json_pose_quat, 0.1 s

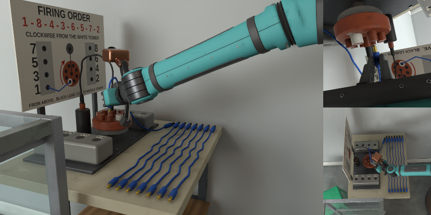R 789 -478 956, 55 -75 -37, 81 59 1, 13. Camera 571 387 1142, 5 -97 -22, -100 -5 0
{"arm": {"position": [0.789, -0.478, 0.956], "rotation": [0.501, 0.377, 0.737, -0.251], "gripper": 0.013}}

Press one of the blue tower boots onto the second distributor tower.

{"arm": {"position": [0.790, -0.480, 0.954], "rotation": [0.507, 0.370, 0.736, -0.254], "gripper": 0.000}}
